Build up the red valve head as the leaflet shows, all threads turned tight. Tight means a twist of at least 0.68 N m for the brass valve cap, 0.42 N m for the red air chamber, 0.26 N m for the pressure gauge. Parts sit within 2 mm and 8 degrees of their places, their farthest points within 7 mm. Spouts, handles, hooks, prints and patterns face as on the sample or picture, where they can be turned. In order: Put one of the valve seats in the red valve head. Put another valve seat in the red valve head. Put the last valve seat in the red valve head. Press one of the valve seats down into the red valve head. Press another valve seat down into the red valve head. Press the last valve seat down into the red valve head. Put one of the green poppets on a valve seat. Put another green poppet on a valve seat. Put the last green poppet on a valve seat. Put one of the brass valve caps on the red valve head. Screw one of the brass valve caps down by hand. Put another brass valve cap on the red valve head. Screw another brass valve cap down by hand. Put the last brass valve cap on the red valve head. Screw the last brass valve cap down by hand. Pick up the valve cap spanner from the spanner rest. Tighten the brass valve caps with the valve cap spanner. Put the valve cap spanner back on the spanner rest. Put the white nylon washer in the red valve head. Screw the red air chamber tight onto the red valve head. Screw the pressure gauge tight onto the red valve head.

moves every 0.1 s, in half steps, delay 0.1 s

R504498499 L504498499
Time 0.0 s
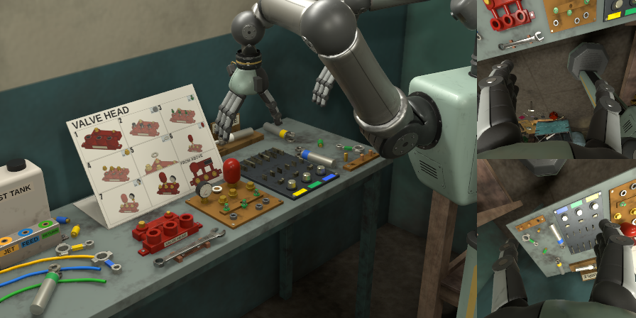C526 R565652666500600500409500458126t500425645i523574647m500574647r477574647e641573656 L499642586500600499590500544126t500576645i523426647m500426647r477426647e535568520

R504494499 L504494499
R504484499e496488499 L504484499e497486503
R504470499e496472501 L502468499e496470501
R502456499e497460499 L502456499e497458503
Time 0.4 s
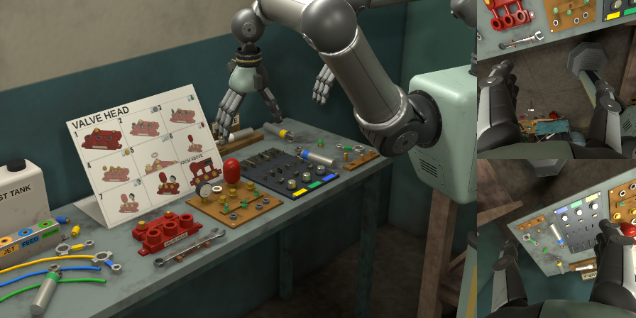C526 R565647666500600500409500458126t500425645i523574647m500574647r477574647e641570656 L498637586500600499590500544126t500576645i523426647m500426647r477426647e535564520

R504448499e496456495 L504448499e502454506
R504450499e496458495 L504448499e504454505
R504456499e497460497 L504454499e499458504
R502458499e495460497 L504458499e497460503
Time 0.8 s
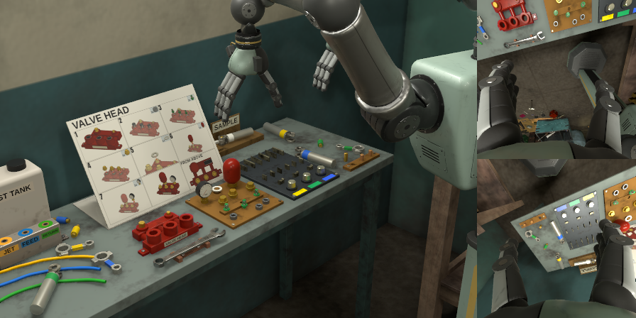C526 R565637666500600500409500458126t500425645i523574647m500574647r477574647e641560655 L499627586500600499590500544126t500576645i523426647m500426647r477426647e536554521

R502456499e495460497 L504458499e497460503
R504456499e497460499 L502458499e499458503
R504458499e497460499 L504456499e499458503
R504460499e496462499 L504458499e496460501
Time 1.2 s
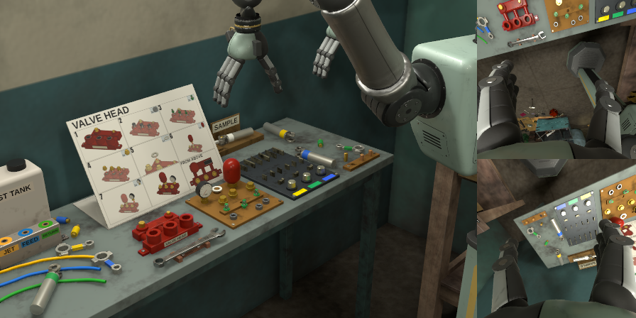C526 R565629666500600500409500458126t500425645i523574647m500574647r477574647e641551655 L499619586500600499590500544126t500576645i523426647m500426647r477426647e536545521

R504460499e496462499 L504458499e496460501
R504462499e496462501 L503462497e496462501
R504466499e497464503 L503468497e494464500
R504480499e496476506 L504480499e491476499
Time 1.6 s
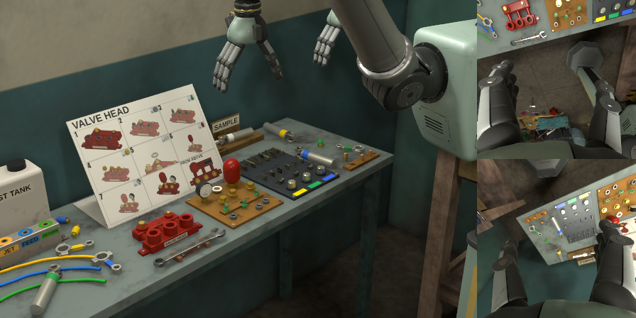C526 R565621666500600500409500458126t500425645i523574647m500574647r477574647e641542655 L499611586500600499590500544126t500576645i523426647m500426647r477426647e535537520

hold
hold
hold
hold
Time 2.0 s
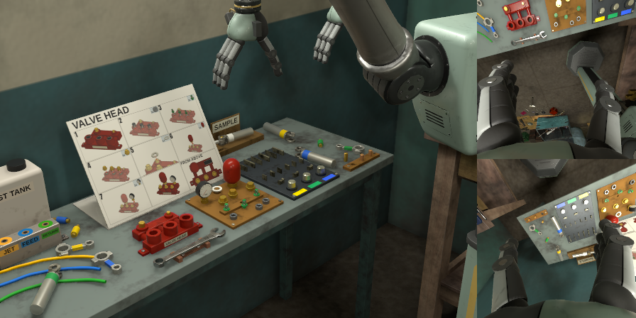C526 R565620666500600500409500458126t500425645i523574647m500574647r477574647e641541656 L499610586500600499590500544126t500576645i523426647m500426647r477426647e534536520

L504496499
R513498502 Lt500497500i500503500m500503500r500503500
R531498511 Lt500493500i500507500m500507500r500507500
R557498525 Lt500490500i500510500m500510500r500510500
R584498537 Lt500489500i500510500m500510500r500510500
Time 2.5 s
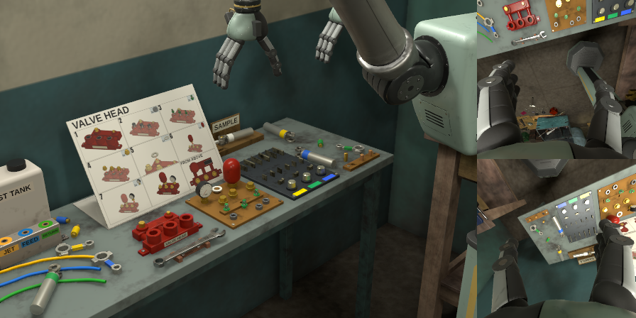C526 R569620668500600500409500458126t500425645i523574647m500574647r477574647e647540660 L498610586500600499590500544122t500571645i523431647m500431647r477431647e535536520

R599498545 Lt500490500i500510500m500510500r500510500
R602496546e588490530 Lt500492500i500510500m500510500r500510500
R601496544e587490521 Lt500494500i500511500m500511500r500511500
R601498544e587488509 Lt500494500i500511500m500511500r500511500
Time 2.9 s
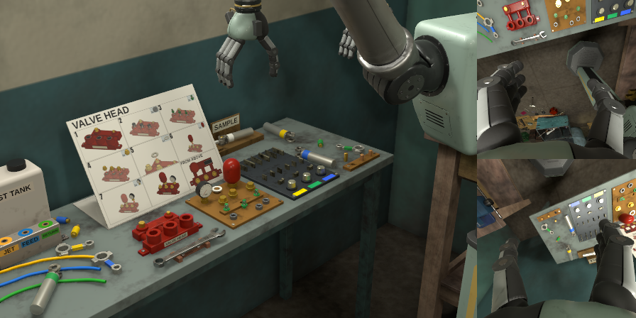C526 R589620678500600500409499458126t500425645i523574647m500574647r477574647e667538667 L499610586500600499590500544098t500560646i523444647m500444647r477444647e534536520

R599500545e583486497 Lt500494500i500511500m500511500r500511500
R600498547e581490496 Lt500493499i500511500m500511500r500511500
R603496548e580498500 Lt500492499i500511500m500511500r500511500
R603498548e578504499 Lt500491500i500512500m500512500r500512500
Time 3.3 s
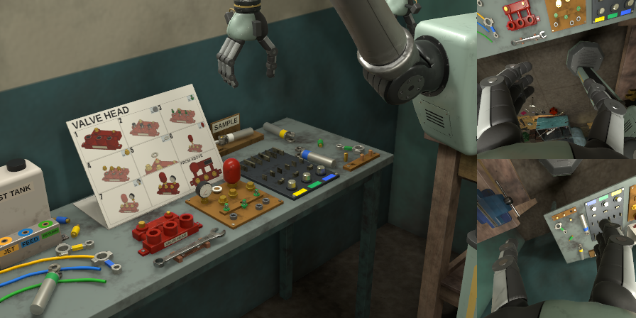C526 R610620687500600500409499458126t500425645i523574647m500574647r477574647e686537667 L498610586500600499590500544079t500553645i523457647m500457647r477457647e534536520

R602500546e573506497 Lt500490500i500512500m500512500r500512500
R602498546e570508494 Lt500490500i500512500m500512500r500512500
R591498539 Lt500490500i500512500m500512500r500512500
R573498530 Lt500490500i500506500m500506500r500506500
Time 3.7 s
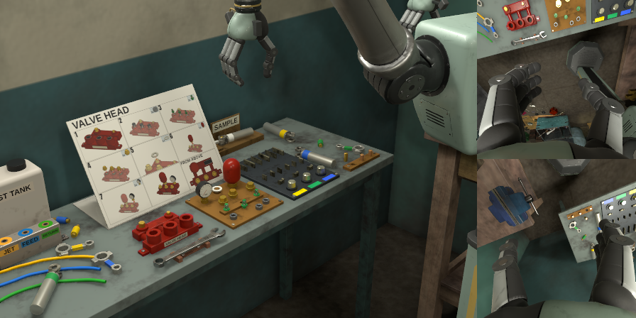C526 R632620698499600499409499458126t500425645i523574647m500574647r477574647e702539666 L499610586500600499590500544055t500543645i523470647m500470647r477470647e534536520

R547498520 Lt500490500i500506500m500506500r500506500
R520498510 Lt500489500
Lt500488500
Lt500496499i500503499m500503499r500503499
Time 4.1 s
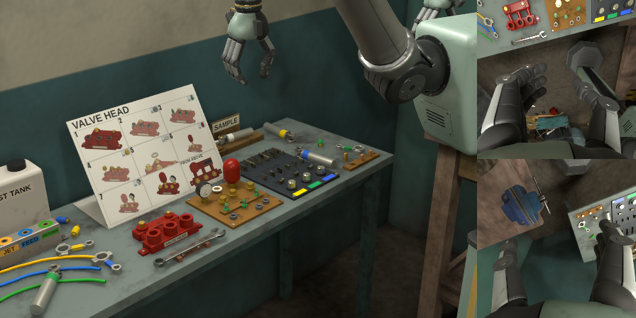C526 R640620702499600499409499458126t500425645i523574647m500574647r477574647e706540666 L499610586500600499590500544037t500532645i523477647m500477647r477477647e534536520

Lt500485496i500508498m500508498r500508498
R503498497 Lt500497500i500500499m500500499r500500499
Lt500497500i500501500m500501500r500501500
R505498496 L505496496i500496501m500496501r500496501
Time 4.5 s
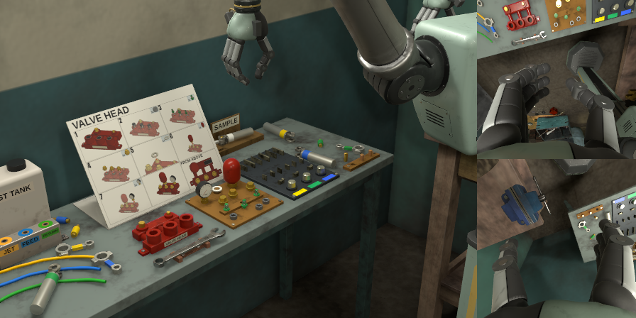C526 R640620701500600499409500458126t500425645i523574647m500574647r477574647e706540666 L499610586500600499590500544024t500523644i523481646m500481646r477481646e534536520

R505498496 L505496496
hold
R504498499 L504498499
hold
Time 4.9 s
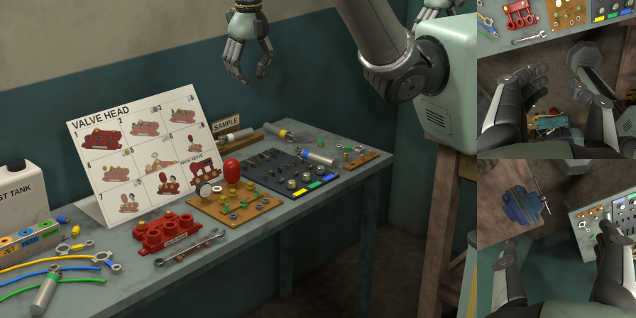C526 R641620701500600499409500458126t500425645i523574647m500574647r477574647e706540665 L499610586500600499590500544028t500524644i523478647m500478647r477478647e535536520

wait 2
L501500496502500499500
L499506492
L499510490503498497500
L498514488507498496500
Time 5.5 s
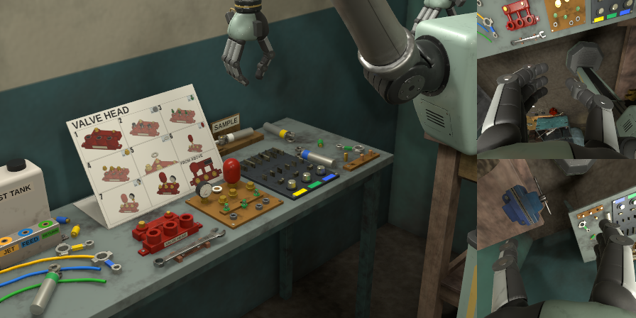C526 R641620701500600499409500458126t500425645i523574647m500574647r477574647e706540665 L499611585501600500590499544028t500524644i523478647m500478647r477478647e534537518

L497520486508498493500
L497526486508500493500e475536475
L498532488508500493500e470544472
L499538490509500490500e470548472
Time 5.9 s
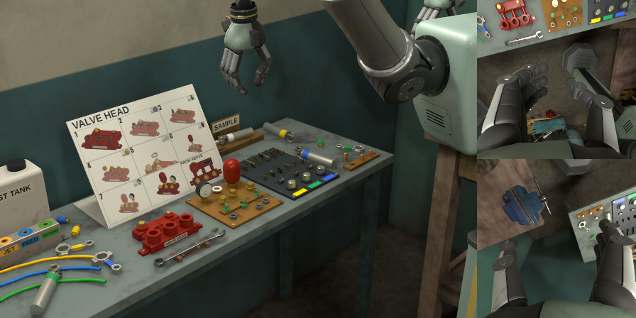C526 R641620701500600499409500458126t500425645i523574647m500574647r477574647e706540665 L498617583507600507589491544028t500524644i523478647m500478647r477478647e529545512

L501542491511502488500e470552472
L505548496511504488500e468558473
L509552503513504487500e463568477
L514556510513506487500e459574480
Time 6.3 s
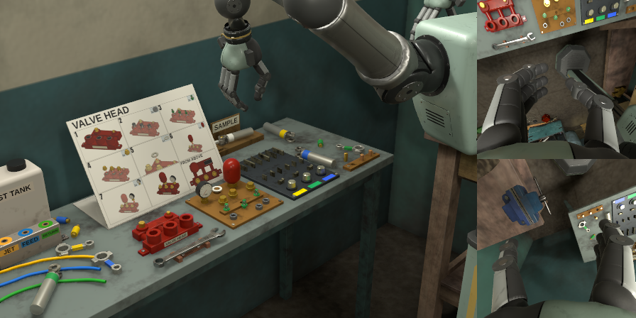C526 R640620701500600499409500458126t500425645i523574647m500574647r477574647e706540665 L498626582515598514589480542028t500524644i523478647m500478647r477478647e523558506

L521558518513508487500e458578487
L524556528512508485500e456580496
L530552540513506483500e454582507
L534548550512504479500e453580516
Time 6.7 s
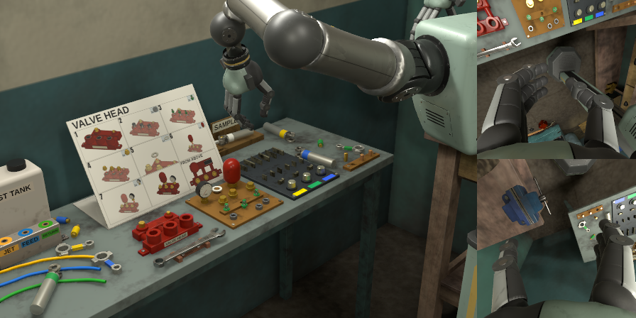C526 R640620701500600499409500458126t500425645i523574647m500574647r477574647e706540665 L503640589529593524587464534028t500524644i523478647m500478647r477478647e513575504

L538540557512502479500e455578524
L541534564509500478500e455574530
L547528571508502478500e455568547
L552524573506504479500e455564553
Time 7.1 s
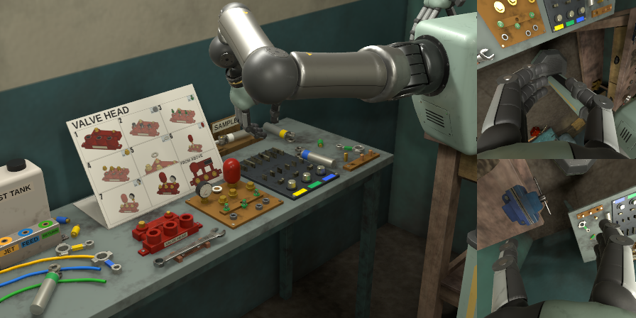C526 R640620701500600500409500458126t500425645i523574647m500574647r477574647e706540665 L512648603544585530580448529028t500524644i523478647m500478647r477478647e504591511

L555516575504506482500e460550562
L556512574501508485500e458538571
L558508573498508488500
L559502569497510492500
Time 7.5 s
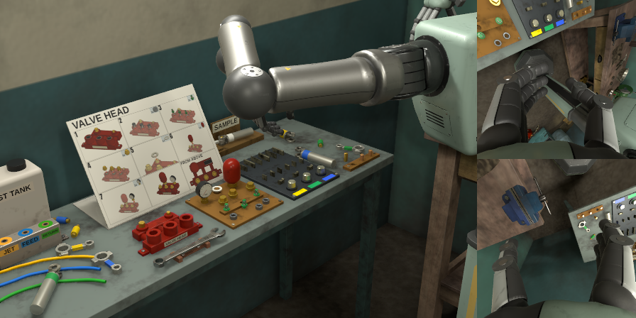C526 R640620701500600500409500458126t500425645i523574647m500574647r477574647e706540665 L523651619556578528575438525028t500524644i523478647m500478647r477478647e495600526

L559500562494512496500e472508585
L558498559492510501500e477488588
L552494554491510505500e483470588
L547494545490510508500e489466586
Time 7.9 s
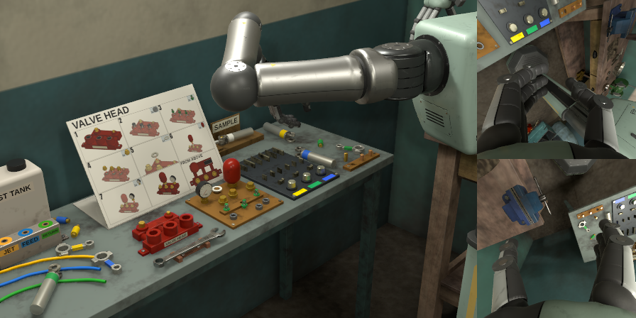C526 R640620701500600500409500458126t500425645i523574647m500574647r477574647e707539665 L534652631558579520576438522028t500524644i523478647m500478647r477478647e490598545

L539494540489508512500e493460580
L530494534491506516500e501450573
L522492528489504518500e506442568
L515490525490500520500e513438563
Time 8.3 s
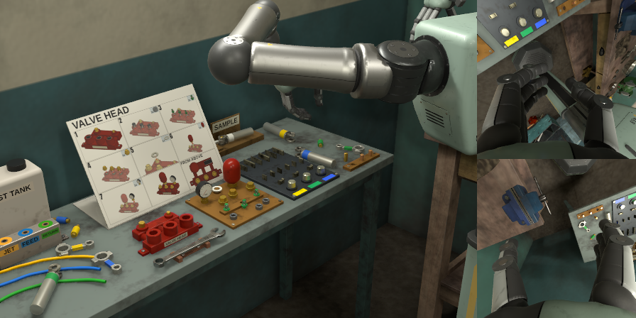C526 R641620701500600500409500458126t500425645i523574647m500574647r477574647e707540665 L541651640550586509583449522028t500524644i523478647m500478647r477478647e490588561

L504490520491498522500e518434555
L497490516491498524500e522432545
L490488514491496524500e527430542
L483486512494494525500e531430536
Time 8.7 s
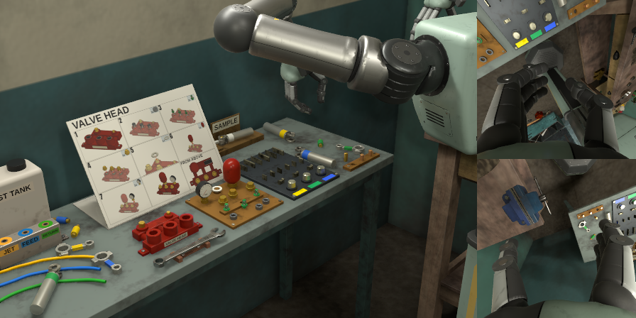C526 R641620701500600499409500458126t500425645i523574647m500574647r477574647e707540665 L541649644537593503589464527028t500524644i523478647m500478647r477478647e495573571

R501498497 L479484507494492525500e533434529
L475482506495492523500e533440523
L472480505497492522500e531446517
L473480503499490522500e532450513
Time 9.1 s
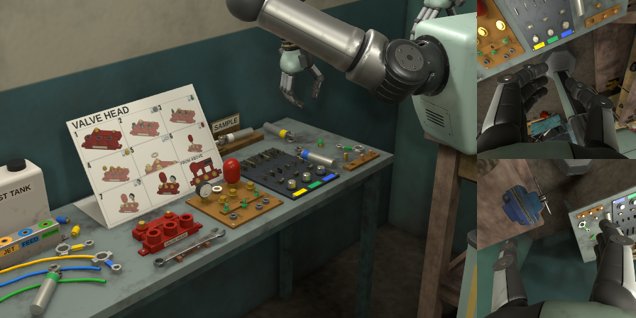C526 R641620701500600499409500458126t500425645i523574647m500574647r477574647e707540665 L534646646518598500593483534028t500524644i523478647m500478647r477478647e502560575

L473480501498490520500e531454511
L475480500498492518500e528460509
L477480499499492515500e526466508
L480484498500494513500e521472506
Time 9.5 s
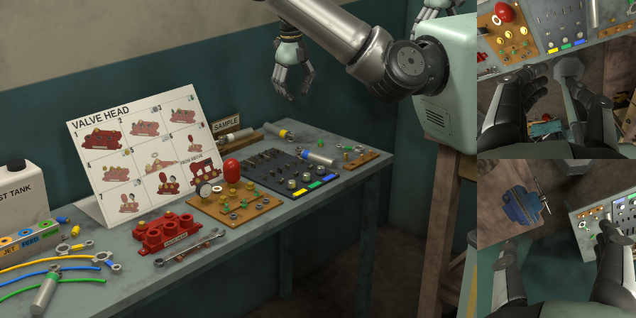C526 R641620701500600499409500458126t500425645i523574647m500574647r477574647e707540665 L528642646505600500591495540028t500524644i523478647m500478647r477478647e508551576

L485488499501496508500e516480505
L491490497500496506500e512486504
L495494497e508492506
hold
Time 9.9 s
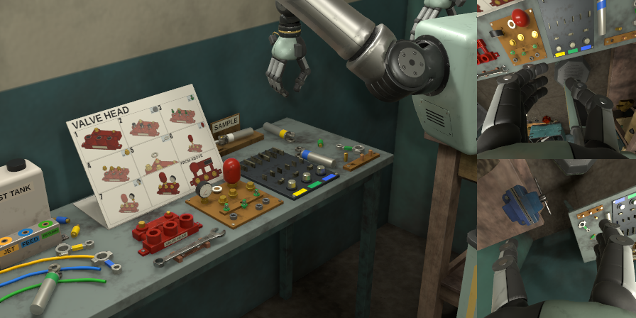C526 R641620701500600499409500458126t500425645i523574647m500574647r477574647e707540665 L525640646500600500590500543028t500524644i523478647m500478647r477478647e510548576

L501498497
hold
L501498497
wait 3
L499500498
hold
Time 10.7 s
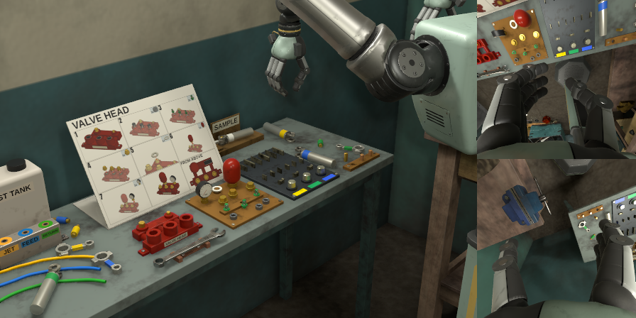C526 R641620701500600499409500458126t500425645i523574647m500574647r477574647e707540665 L525640646500600500590500543028t500524644i523478647m500478647r477478647e510548576

hold
hold
L501498497 B501503503
B504512512
B509526524
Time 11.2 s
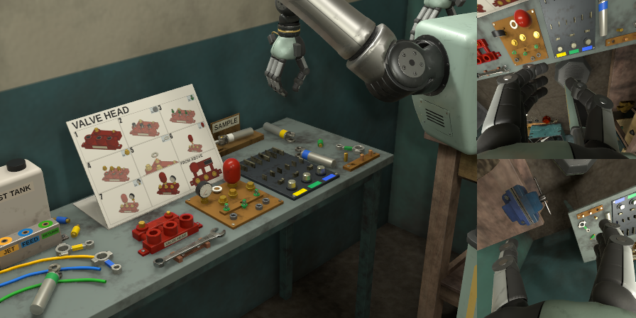C526 R638620701499600499410499456126t500425645i523574647m500574647r477574647e703540666 L523640645500600500590500544028t500524644i523478647m500478647r477478647e508548574

B514540536
B516550545
B517555551
B517554549
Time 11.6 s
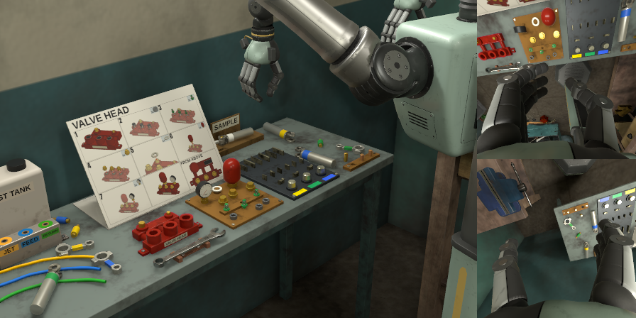C526 R605620698500600499415499447126t500425645i523574647m500574647r477574647e669539670 L497640630500600500584500554028t500524644i523478647m500478647r477478647e487548554

L511492496500500502500 B516548544
B513539536
L514494502 B508525525
B503511511
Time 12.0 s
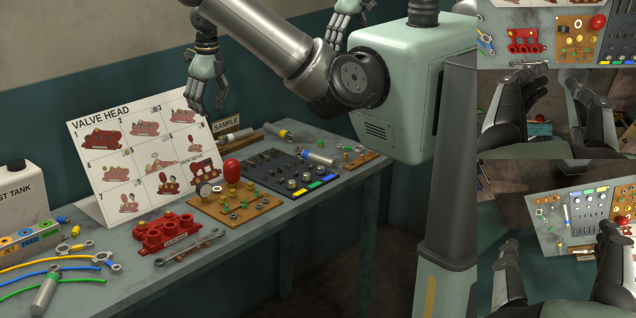C526 R568620689500600500422500437126t500425645i523574647m500574647r477574647e641540671 L469640608500600500577500564028t500524644i523478647m500478647r477478647e472547535

hold
hold
hold
hold
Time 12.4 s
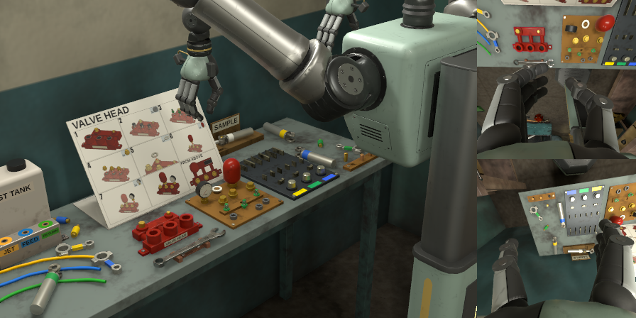C526 R568620689500600499423499436126t500425645i523574647m500574647r477574647e640540671 L470640607500600500577500564028t500524644i523478647m500478647r477478647e472548535

hold
hold
hold
hold
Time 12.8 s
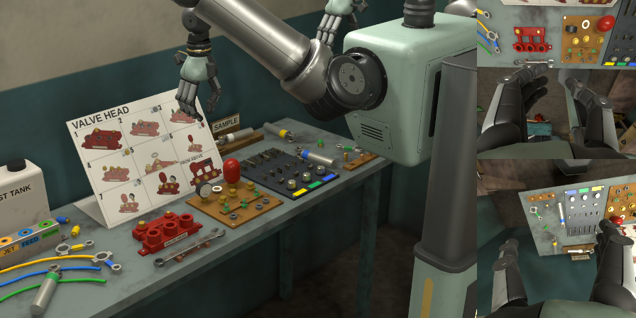C526 R566620689500600499423500436126t500425645i523574647m500574647r477574647e639540671 L468640606500600500577500564028t500524644i523478647m500478647r477478647e472548535

hold
L514520499500498500500e487518509
L522546498500494500500e473536514
L532572498500490500500
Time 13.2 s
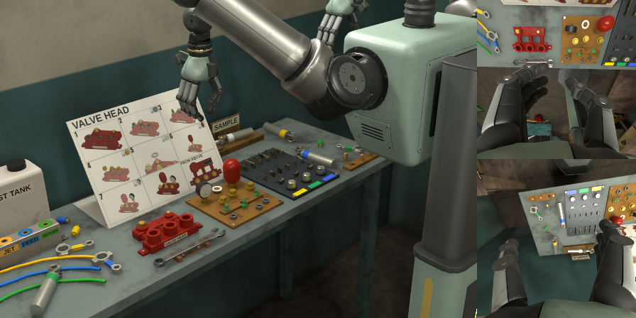C526 R567620689500600499423500436126t500425645i523574647m500574647r477574647e639540671 L470643607500600500576500565028t500524644i523478647m500478647r477478647e469551536

L540590499500490502500e468552530
L546600499500490502500e467562538
L544602501500488500500e469564542
L540604501502490500500e471572544
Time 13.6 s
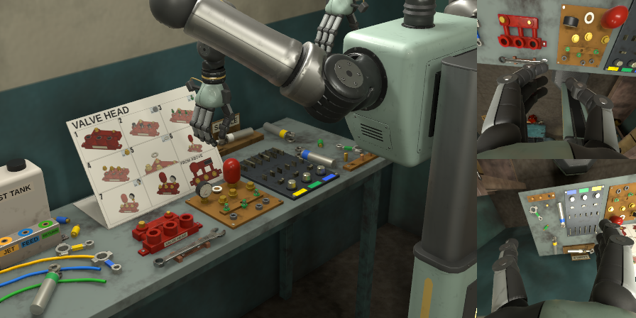C526 R566620689500600499423500436126t500425645i523574647m500574647r477574647e639540671 L479666607499600498569502572028t500524644i523478647m500478647r477478647e462563543

L536606500502492500500e475572544
L530610496500492500500e481572545
L522606498500494502500e483582541
L518606499e484590535
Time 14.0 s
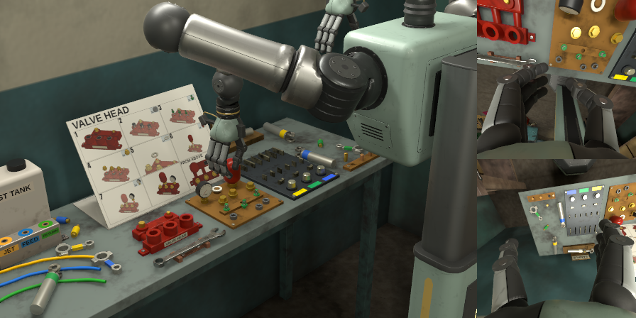C526 R566620689500600499423500436126t500425645i523574647m500574647r477574647e639540671 L485689607499600498565502576028t500524644i523478647m500478647r477478647e458580553

L514604499502498500500e488594525
L508582499e493576515
L504558498e497548508
L502526498e501516508
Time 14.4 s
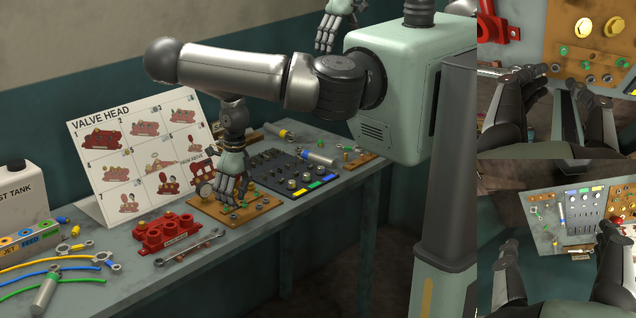C526 R566620689500600499423500436126t500425645i523574647m500574647r477574647e639540670 L487707607499600498564502577028t500524644i523478647m500478647r477478647e456595557

Le500506502
L502498498
hold
L500500500
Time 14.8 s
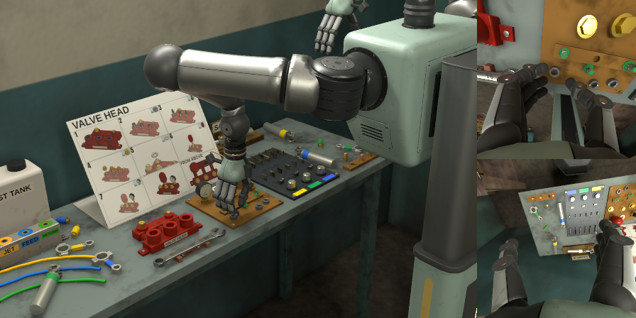C526 R567620689500600499423500436126t500425645i523574647m500574647r477574647e639540670 L487709606499600499564502577028t500524644i523478647m500478647r477478647e456596557

L494512498500498500500
L492526499
L494528498
L498522498t500499500i500502500m500502500r500502500
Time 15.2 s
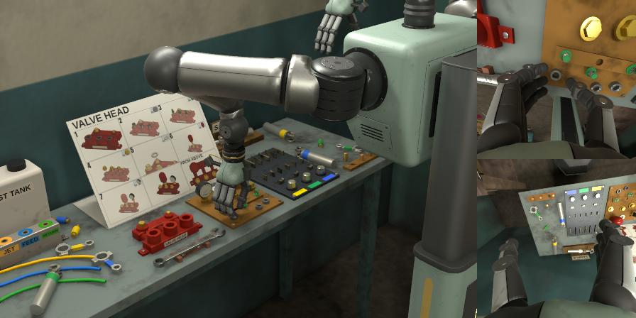C526 R566620689500600499423500436126t500425645i523574647m500574647r477574647e639540670 L486713607499600498564502577028t500524644i523478647m500478647r477478647e456599557

L500512498500500500500t500496500i500505500m500505500r500505500
L502506498t500492500
Lt500490500i500505500m500505500r500504500
Lt500496500i500505500m500505500r500505500
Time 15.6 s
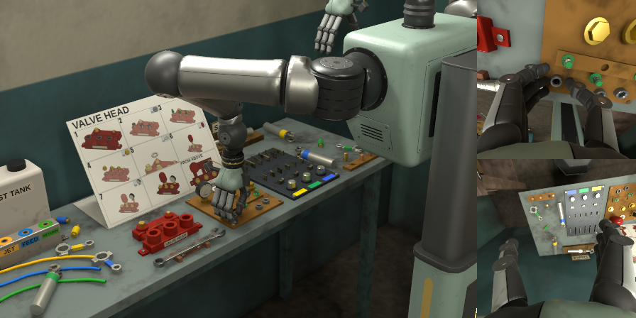C526 R567620689500600499423500436126t500425645i523574647m500574647r477574647e639540670 L486715607499600498564502577020t500520645i523482647m500482647r477482646e456600557

Li500505500m500502500r500505500
L500502496i500500499r500499500
Lt500496499i500500499m500502499r500500499
Lt500492497i500501499m500504498r500501499
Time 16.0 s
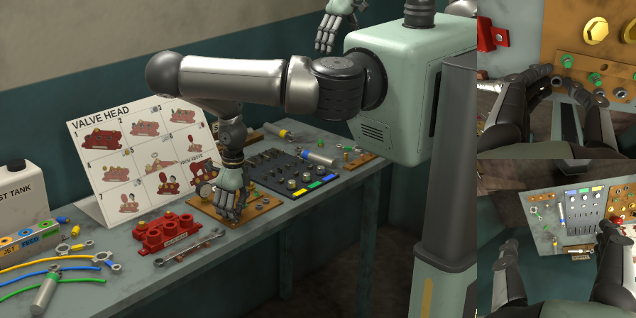C526 R566620689500600499423500436126t500425645i523574647m500574647r477574647e639540670 L486715607499600499564502577017t500518645i523486646m500483647r477485646e456600557

Lt500491497i500503499m500505498r500503499
hold
hold
L500492496m500507498
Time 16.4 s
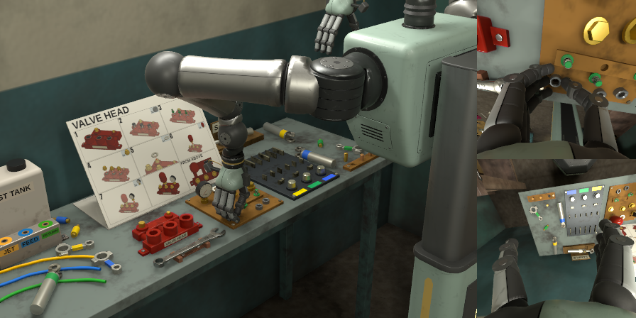C526 R566620689500600499423500436126t500425645i523574647m500574647r477574647e639540670 L485715607499600498564502577015t500516644i523488645m500482647r477488645e456600557

L500482496
L498468496500498500500
L489458493500492500500
L464456476500472500500
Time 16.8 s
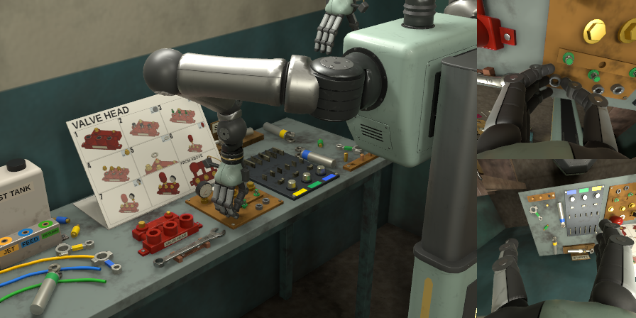C526 R566620689500600499423500436126t500425645i523574647m500574647r477574647e639540670 L484709606499600498562502579015t500515644i523488645m500482647r477488645e455597555

L437462458500450500500e489476431
L418474448500438500500
L412486444500436498500
L410490444500434500500
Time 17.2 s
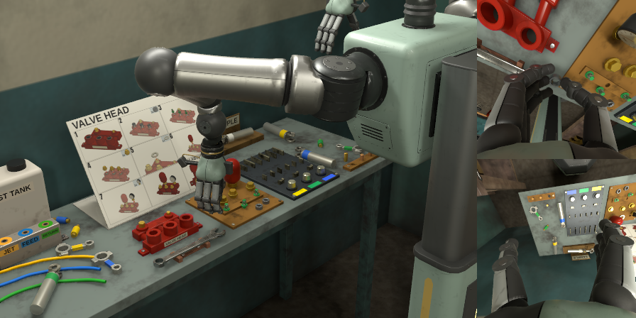C526 R566620689500600499423500436126t500425645i523574647m500574647r477574647e639540670 L468704596500600498524502597015t500515644i523488645m500482647r477488645e453594537

L410490444498434500500
L414490446498434500500
L412490446500432500500e506502447
L414490446500436502500e507500453
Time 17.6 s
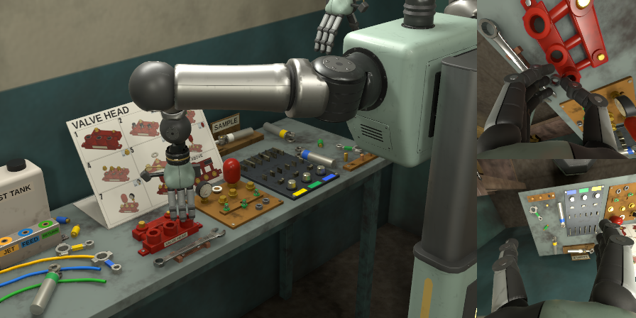C526 R566620689500600499423500436126t500425645i523574647m500574647r477574647e639540670 L449702584502600498474503596015t500515644i523488645m500482647r477488645e454595522

L420490449498440502500e504504468
L441500462498454500500
L468514478500474500500
L487512489500488502500t500495499m500509497
